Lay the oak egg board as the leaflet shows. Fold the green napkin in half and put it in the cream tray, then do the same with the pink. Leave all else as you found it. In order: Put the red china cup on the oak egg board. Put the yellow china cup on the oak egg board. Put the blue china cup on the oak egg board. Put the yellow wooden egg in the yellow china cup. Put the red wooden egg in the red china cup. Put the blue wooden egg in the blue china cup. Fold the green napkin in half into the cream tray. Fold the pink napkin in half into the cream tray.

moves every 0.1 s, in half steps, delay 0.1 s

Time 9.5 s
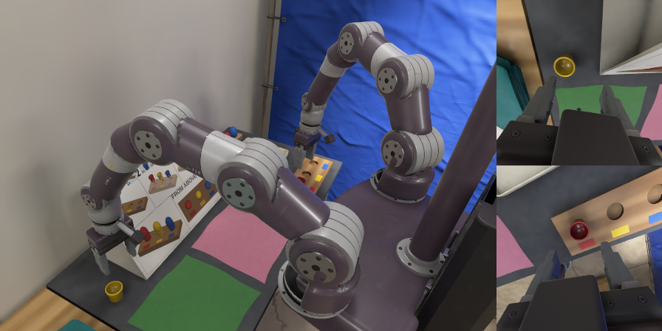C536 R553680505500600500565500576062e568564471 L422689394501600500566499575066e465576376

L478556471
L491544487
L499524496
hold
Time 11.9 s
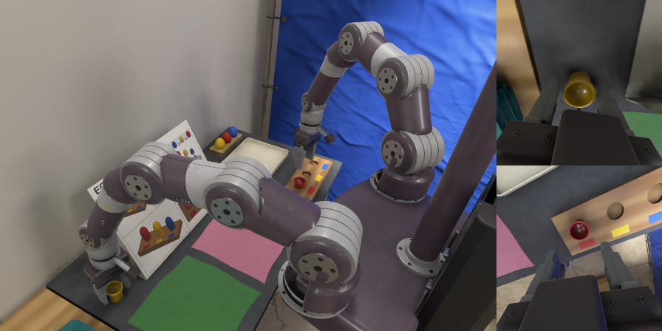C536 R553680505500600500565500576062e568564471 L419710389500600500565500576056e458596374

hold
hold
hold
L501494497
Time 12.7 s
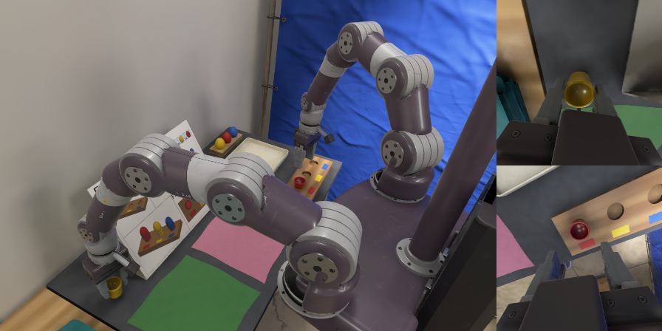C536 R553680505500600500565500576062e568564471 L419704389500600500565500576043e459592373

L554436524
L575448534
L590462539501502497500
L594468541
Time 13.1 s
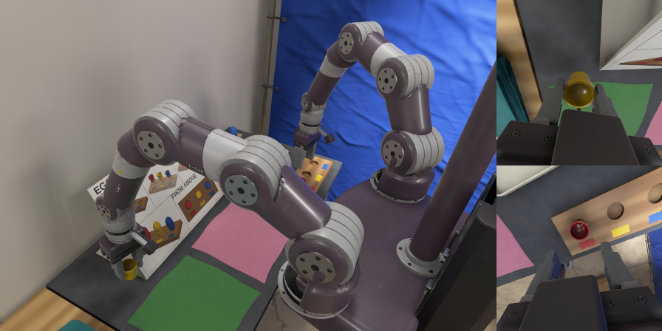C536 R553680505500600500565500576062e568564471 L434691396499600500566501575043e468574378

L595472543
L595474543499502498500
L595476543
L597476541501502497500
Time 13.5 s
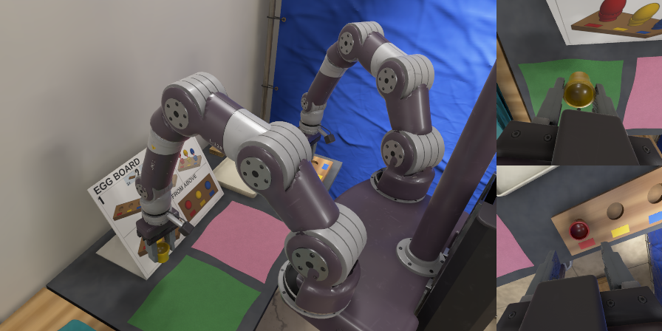C536 R553680505500600500565500576062e568564471 L451686404499600499567501574043e476567384

L598476543502502499500
L597476541502502499500
L598476543501502497500
L597476541501502497500
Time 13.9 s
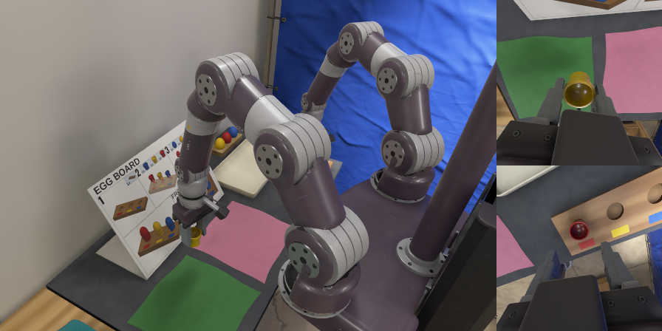C536 R553680505500600500565500576062e568564471 L471681414499600500568501573043e489560391

L594478541
L597478541501502497500
L597476541
L596476540501502497500
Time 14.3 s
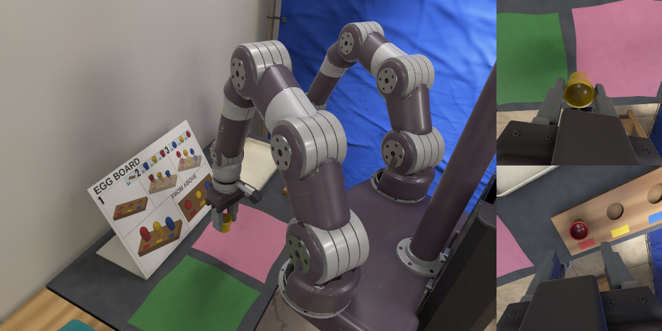C536 R553680505500600500565500576062e568564471 L493676425499600499569501572043e507555397

L595476543
L597476541502502499500
L595478543502504499500
L597476541
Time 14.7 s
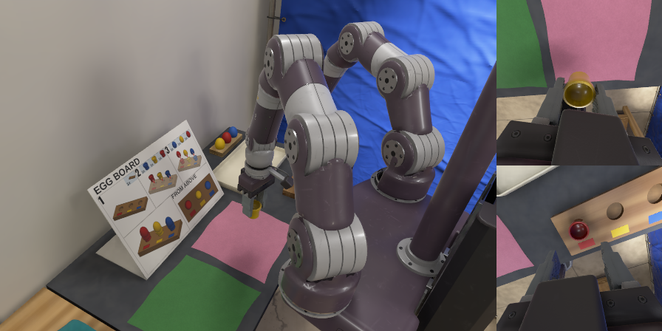C536 R553680505500600500565500576062e568564471 L510672433499600500570501572043e517553399

L594476541501502497500
L586478536
L569484529
L552488521501502497500
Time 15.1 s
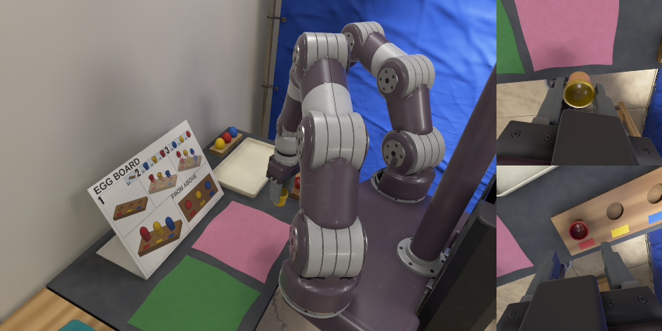C536 R553680505500600500565500576062e568564471 L528667442499600500571501571043e529552401

L528492510
hold
L502498499
R501498497
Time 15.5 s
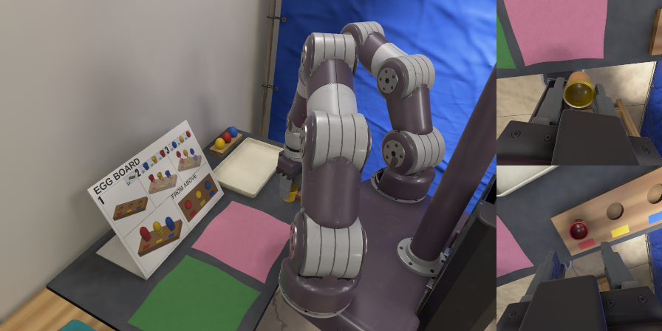C536 R553680505500600500565500576062e568564471 L533666444500600500571500570043e532553402

hold
B505497494
B515491484
B525483473
B534477462
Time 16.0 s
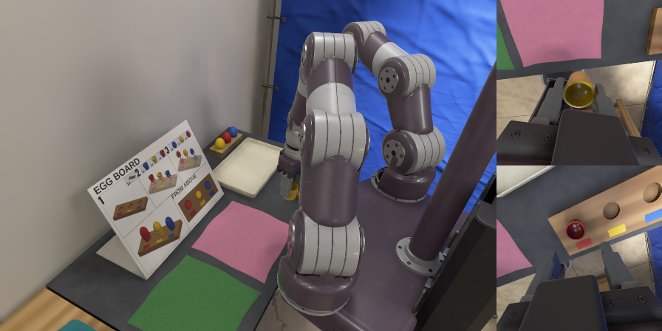C536 R555680507500600500567499574062e569564474 L534666447500600500573500569043e532553406

R500504507498500501500 B542471453
B548467447
B552464441
B553463439
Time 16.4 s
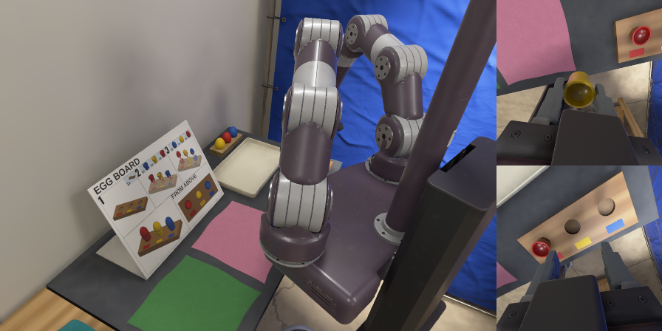C536 R568680529500600500576500565062e579564494 L540666472500600500581500558043e532553431

B553462440
B551464443
B547467447
B541472453
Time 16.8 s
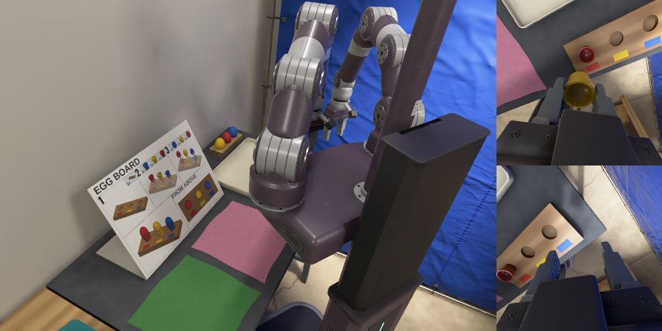C536 R594681557500600500587501549062e599564522 L554666507500600500591500541043e540553470

B533478463
B524485474
B514491484
hold
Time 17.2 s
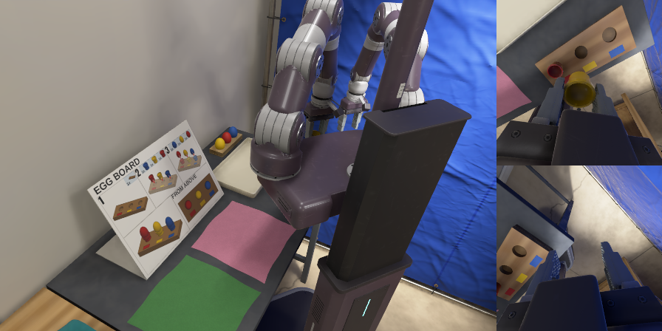C536 R608681569500600500591501540062e607564531 L564666522500600499595500533043e544552484

hold
hold
hold
hold
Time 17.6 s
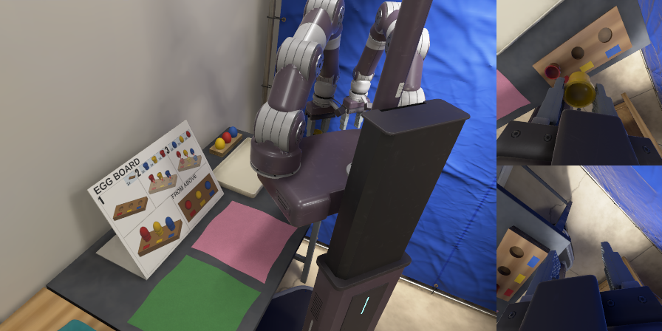C536 R609680569500600500592500540062e608564532 L565666523500600500595500532043e545553486

hold
hold
hold
hold
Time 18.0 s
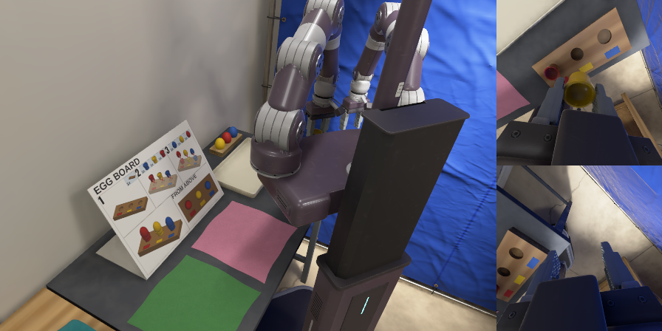C536 R609680570500600500592500539062e608564532 L565666524500600500595500532043e545553486

R499506498e501510502 L499506498e501510502
R499522498e501526502 L500522500e501526502
R499538498e501540502 L499538498e501540502
R499548498e501548504 L498548497e502546503
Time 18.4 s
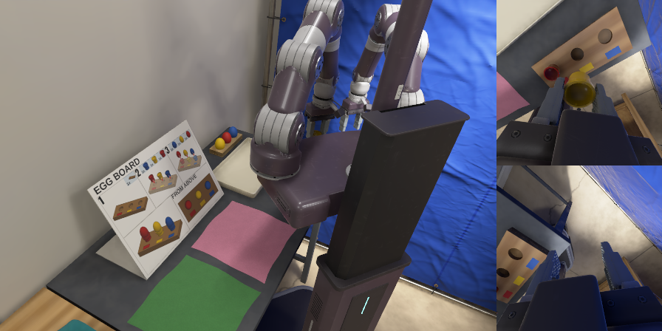C536 R609683569500600500592500540062e608567533 L565669523500600500595500532043e545555486

R499550498e501550504 L498550497e502548503
R499544498e501546502 L499544498e501546502
R501540497e500544500 L499540498e500544500
R499534496e501538497 L501534497e499540498
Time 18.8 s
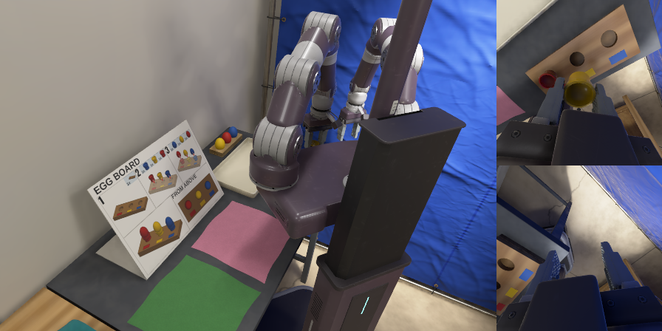C536 R609693569500600500592500540062e608577533 L565679523500600500595500532043e546565486

R498524497e499530496 L501524497e497530495
hold
R499498498 L498498497
hold
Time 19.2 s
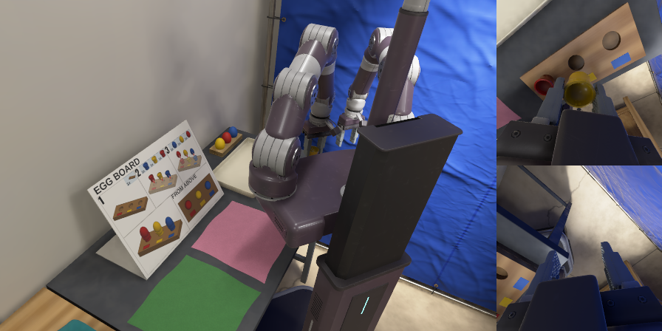C536 R609699569500600500592500540062e608583532 L565685524500600500595500532043e545571485

hold
L499500498
L497504502
L487514513
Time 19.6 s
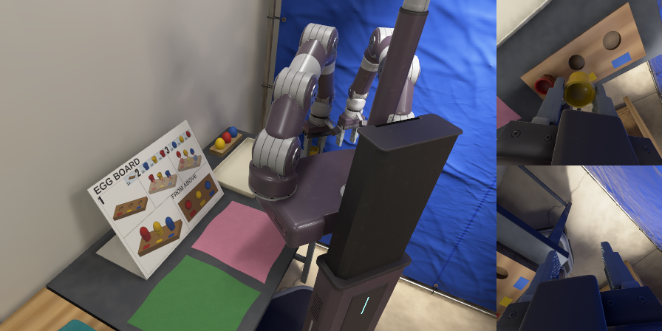C536 R609699569500600500592500540062e608583532 L565685523500600500595500532043e545571486

L482530519502498499500
L487548516
L491558508
L497554502
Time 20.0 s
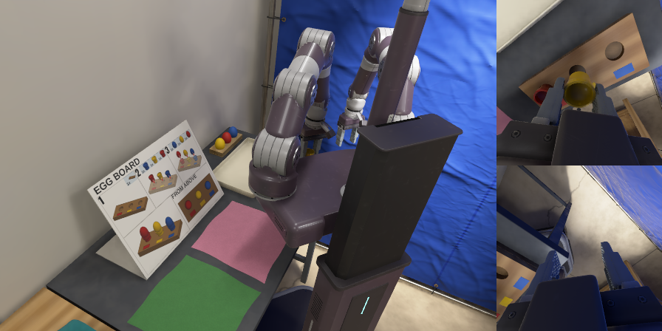C536 R609699569500600500592500540062e608583532 L562691527500600500595500533043e545576490

L499540498
hold
hold
L498498497
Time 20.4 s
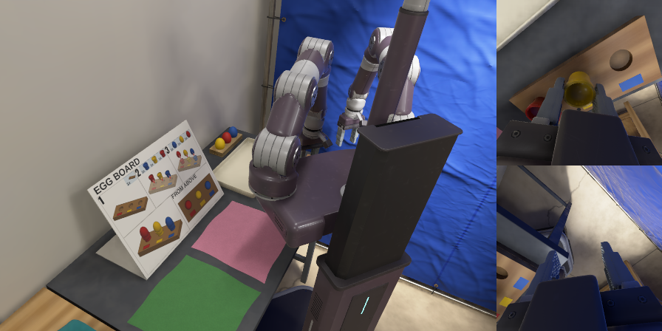C536 R609699569500600500592500540062e608583532 L562700527500600500595500533043e546582494

hold
hold
hold
L501500494
L501504490
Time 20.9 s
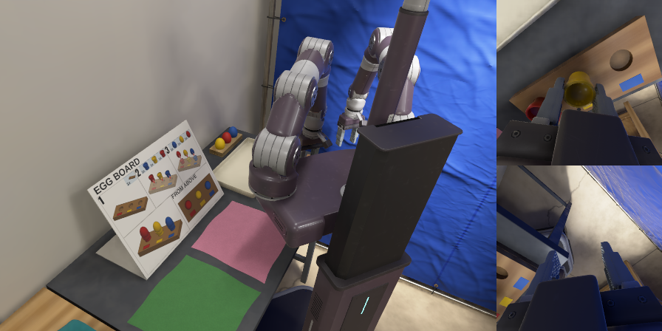C536 R609699569500600500592500540062e608583532 L562700527500600500595500533043e546582494

L501506487
L502504489
L502504489
L502504489
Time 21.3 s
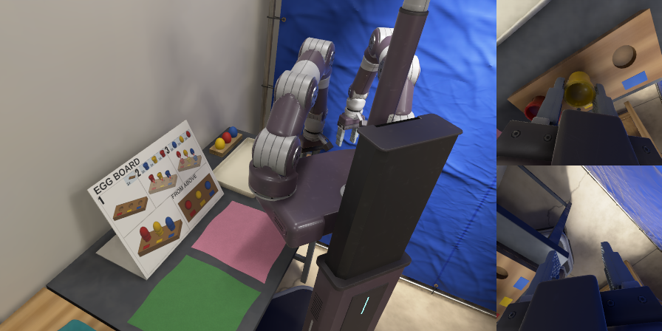C536 R609699569500600500592500540062e608583532 L562701525500600500595500532043e547583494

L502504489
L501504487
L501504487
L500506493
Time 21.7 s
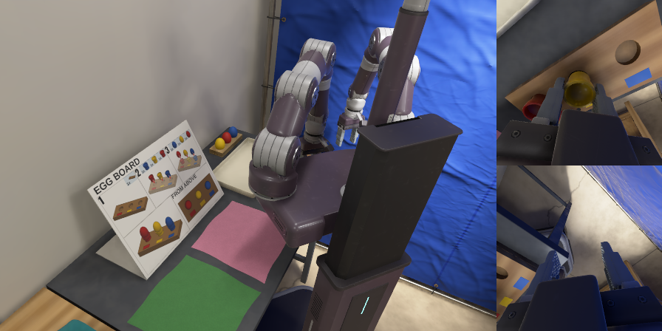C536 R609699569500600500592500540062e608583532 L563703523500600500595500533043e548583493

L501510497
L499510498
L499510498
L499510498
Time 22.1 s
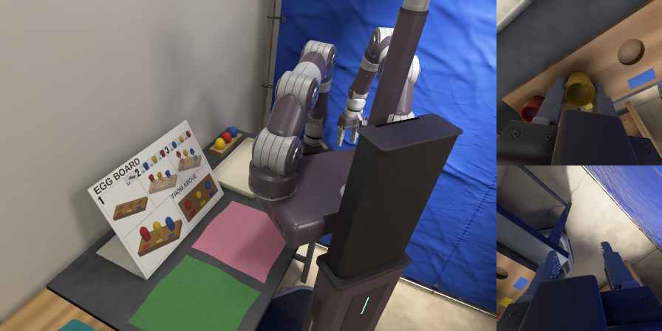C536 R609699569500600500592500540062e608583532 L563705523500600500595500533043e548585494

L501510497
L501508497
L499506498
L498504497500500500500
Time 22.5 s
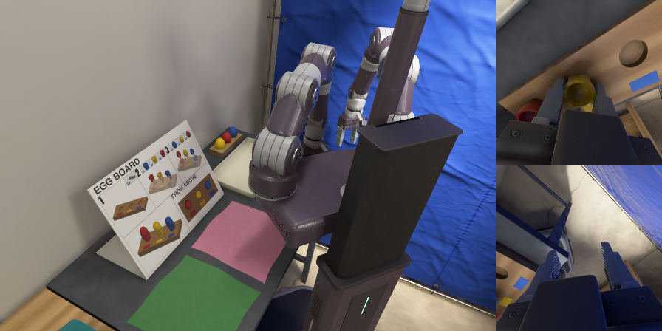C536 R609699569500600500592500540062e608583532 L563707523500600500595500533043e549586495

hold
hold
L499498498
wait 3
R519498504 L499498498500500500519
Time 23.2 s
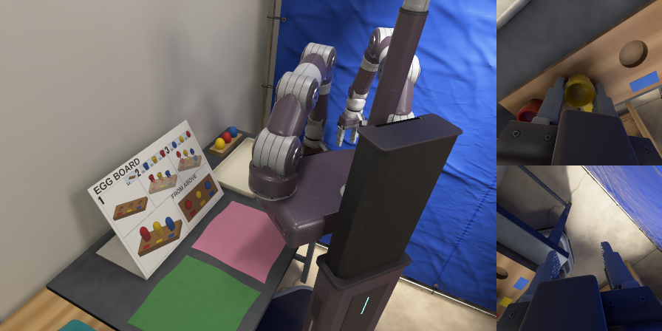C536 R609699569500600500592500540062e608583532 L563707523500600500595500533043e549586495

R542498513 L499496498
R561498524 L499480498
R571498527 L495460496
R565498522 L484444498503496501500
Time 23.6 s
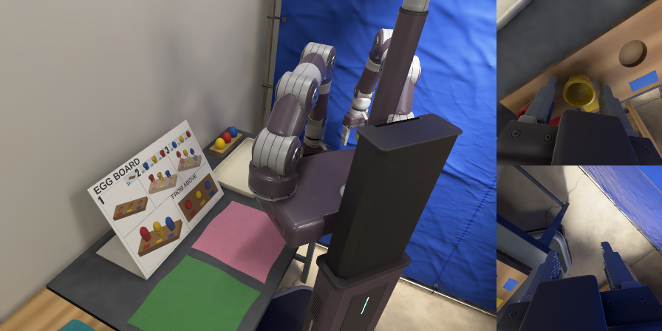C536 R617699573499600500592501539062e613584534 L563705523500600500595500533062e549585494

R549496516 L468438502504492502500
R525496510 L438450508507486503500
R507498503 L411468514511480505500
L396484516512476507500
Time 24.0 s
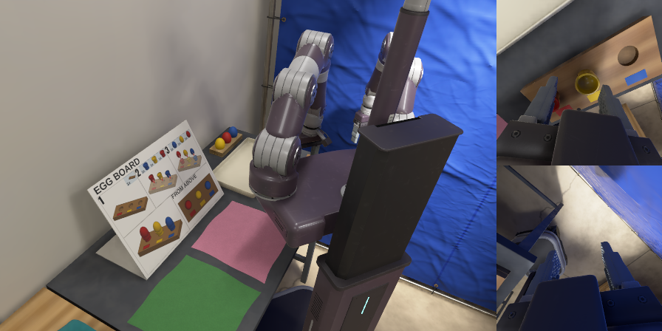C536 R627699577499600499592501540062e619587535 L556694524499600503593500538062e543576490

L390490518512474507500
R501498497 L390494518510474508500
L390496515510474508500
L390498515507474507500
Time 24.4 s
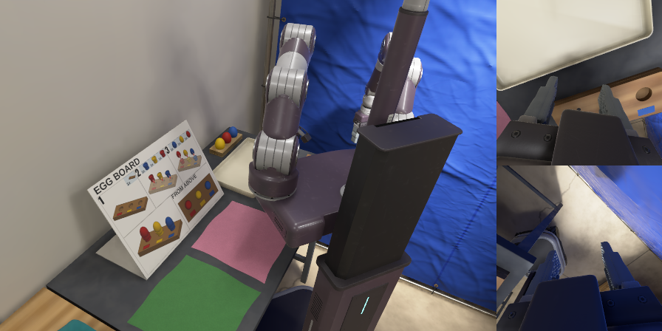C536 R627699577500600500592500540062e619587535 L531692528493599511583500555062e528572490

L387496517507474507503
L387498517508474509500
L388498516508474509500
L388498516506474508500
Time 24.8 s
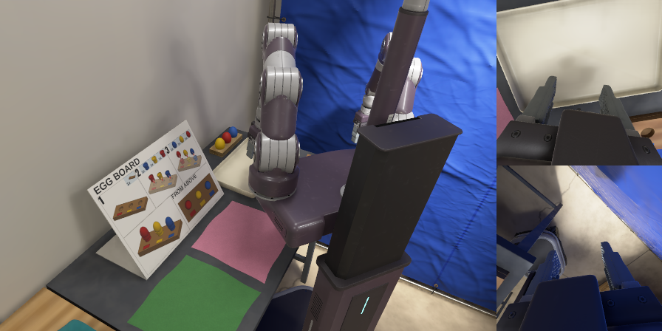C536 R627699577500600500592500540062e619587535 L508692531487598514571499570065e515573490

L387498515506474508500
L385498514507474510500
L386500513507474510500
L387502515507474510500
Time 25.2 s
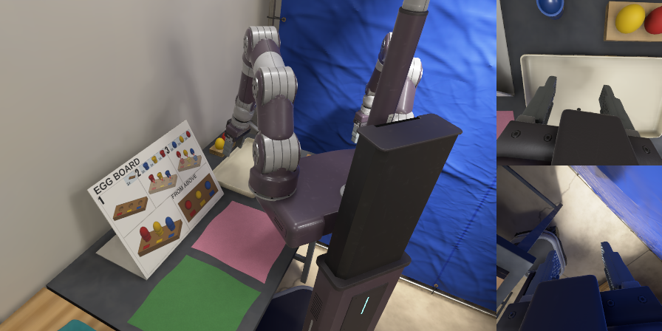C536 R628699577500600500592500540062e619587535 L485692534479597515557500582065e504576490

L387504515506474508500
L392512514504474509500
L402520512504478509500
L431530508503484508500
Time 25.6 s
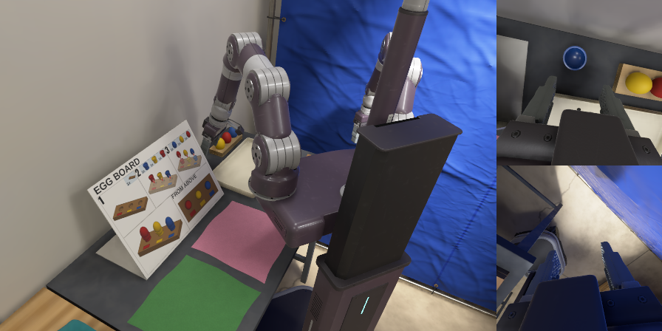C536 R628699577500600500592500540062e619587535 L465693536473595513543500590065e496581491

L462534504503492505500
L484524501502496503500
hold
hold
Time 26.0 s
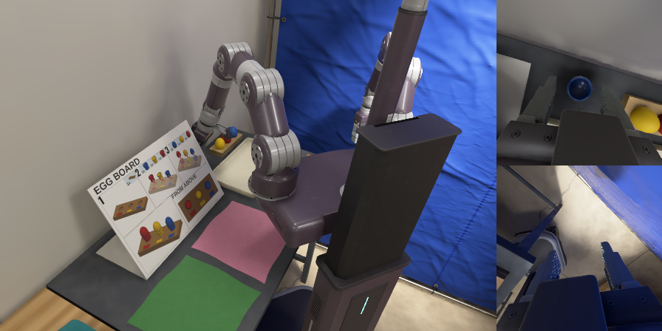C536 R627699577500600500592500540062e619587535 L455700538469594512536500593065e491588494

L499498498
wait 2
L499500498
L498500497
hold
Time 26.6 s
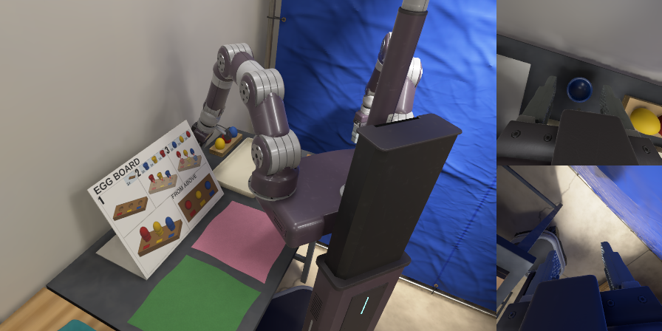C536 R627699577500600500592500540062e619587535 L455700538468594512536500593065e491589494

hold
hold
L507516500
L511534502500500500491
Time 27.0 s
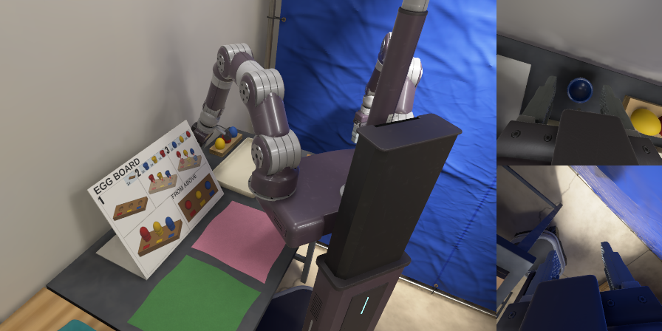C536 R627699577500600500592500540062e619587535 L455700538468594512536500593065e491589494

L508544502
L503540501
L500524500
hold
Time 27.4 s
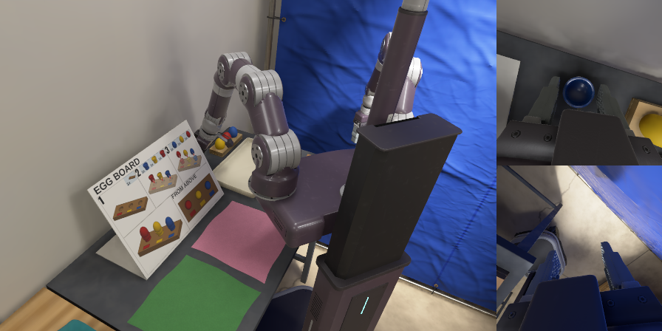C536 R627699577500600500592500540062e619587535 L456709538468594512536501593056e491596496

hold
hold
L501498497501500502479
hold
